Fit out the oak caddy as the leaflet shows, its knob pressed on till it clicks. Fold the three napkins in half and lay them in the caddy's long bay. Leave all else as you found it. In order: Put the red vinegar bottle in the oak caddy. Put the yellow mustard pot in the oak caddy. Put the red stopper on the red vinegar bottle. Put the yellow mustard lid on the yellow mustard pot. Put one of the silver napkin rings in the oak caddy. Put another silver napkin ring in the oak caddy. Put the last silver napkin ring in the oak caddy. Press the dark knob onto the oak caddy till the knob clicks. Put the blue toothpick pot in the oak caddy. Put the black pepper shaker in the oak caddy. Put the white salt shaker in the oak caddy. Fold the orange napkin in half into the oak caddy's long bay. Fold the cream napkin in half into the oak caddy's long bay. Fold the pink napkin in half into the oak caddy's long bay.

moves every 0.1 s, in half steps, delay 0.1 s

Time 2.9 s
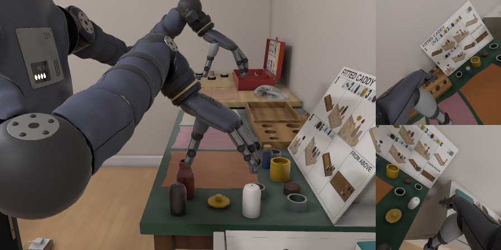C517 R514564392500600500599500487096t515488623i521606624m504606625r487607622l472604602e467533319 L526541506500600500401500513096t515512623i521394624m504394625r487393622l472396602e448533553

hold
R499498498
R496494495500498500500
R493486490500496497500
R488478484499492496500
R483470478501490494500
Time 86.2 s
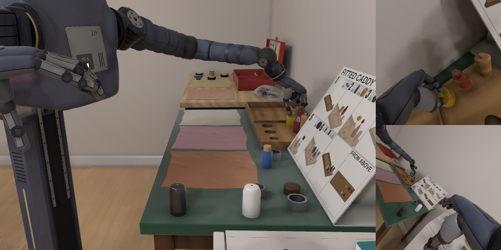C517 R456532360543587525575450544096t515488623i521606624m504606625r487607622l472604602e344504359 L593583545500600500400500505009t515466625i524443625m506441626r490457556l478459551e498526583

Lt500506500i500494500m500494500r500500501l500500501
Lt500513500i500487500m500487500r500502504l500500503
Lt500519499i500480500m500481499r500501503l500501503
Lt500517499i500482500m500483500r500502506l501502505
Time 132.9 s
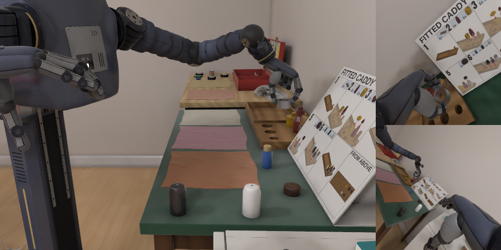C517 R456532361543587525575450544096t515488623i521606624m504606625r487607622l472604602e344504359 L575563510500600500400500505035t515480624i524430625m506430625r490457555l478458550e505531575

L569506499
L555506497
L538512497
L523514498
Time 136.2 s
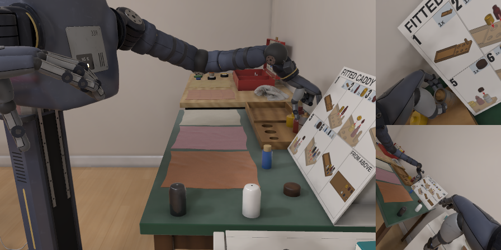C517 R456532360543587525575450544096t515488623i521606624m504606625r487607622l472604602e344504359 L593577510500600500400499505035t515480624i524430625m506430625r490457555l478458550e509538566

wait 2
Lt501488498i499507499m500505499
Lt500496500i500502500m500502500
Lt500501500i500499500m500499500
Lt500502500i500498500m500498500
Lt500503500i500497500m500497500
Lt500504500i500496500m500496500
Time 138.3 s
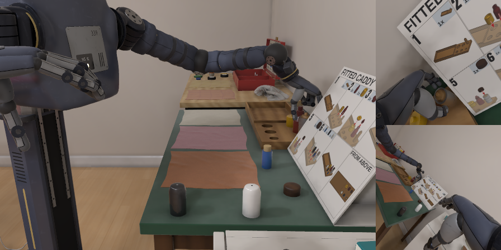C517 R456532361543587525575450544096t515488623i521606624m504606625r487607622l472604602e344504359 L593577510500600500400500505052t515487625i523420626m506420625r490459565l478461559e509538566

L500464500
L500466500
L500472500
L500482500
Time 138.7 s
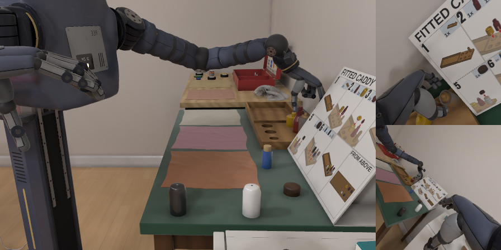C517 R456532360543587525575450544096t515488623i521606624m504606625r487607622l472604602e344504359 L593569510500600500400500505052t515487625i523420626m506420625r490460566l479461559e510536566

hold
L500498500
hold
hold
L494500499
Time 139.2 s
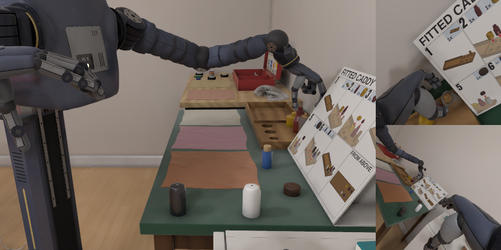C517 R456532360543587525575450544096t515488623i521606624m504606625r487607622l472604602e344504359 L593567510500600500400500505052t515487625i523420626m506420625r490460566l479461559e511535566

L487498500
L477496499
L469494498
L456494498
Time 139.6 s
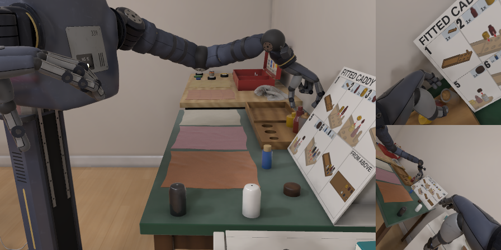C517 R456532360543587525575450544096t515488623i521606624m504606625r487607622l472604602e344504359 L589566510500600500400500505052t515487625i523420626m506420625r490460566l479461559e510535568

L445492496
L434492492
L430490482e485484524
L437494465500504500500
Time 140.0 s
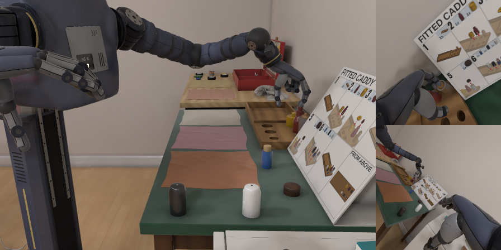C517 R456532361543587525575450544096t515488623i521606624m504606625r487607622l472604602e344504359 L577565508500600500400500505052t515487625i523420626m506420625r490460566l479461559e506533573

L448500446500508500500
L463508430500510503500
L478508424501510502500
L486510421500512500500
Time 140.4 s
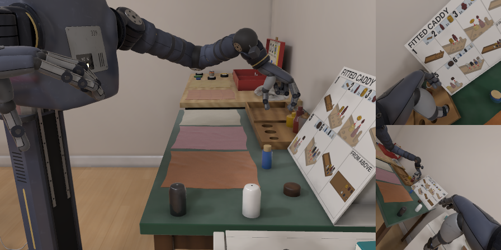C517 R456532361543587525575450544096t515488623i521606624m504606625r487607622l472604602e344504359 L567565496500600500401500510052t515487625i523420626m506420625r490460566l479461559e507535571

L489510421500512500500
L489510421500512500500
L489510421500510500500
L487512422500510500500
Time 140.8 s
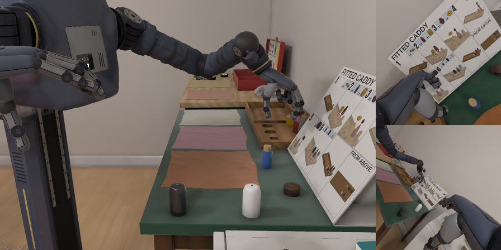C517 R456532361543587525575450544096t515488623i521606624m504606625r487607622l472604602e344504359 L564567479500600501402500519052t515487625i523420626m506420625r490460566l479461559e513542558

L487512422500512500500
L487510422500512500500e519510441
L487510422500510500500
L487510422497510500500
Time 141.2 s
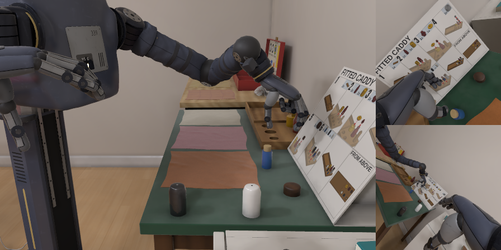C517 R456532361543587525575450544096t515488623i521606624m504606625r487607622l472604602e344504359 L562570462500600501404500527052t515487625i523420626m506420625r490460566l479461559e517545545

L488512420497512500500
L489512421500512500500
L488518424500512500500
L494530432499508498500
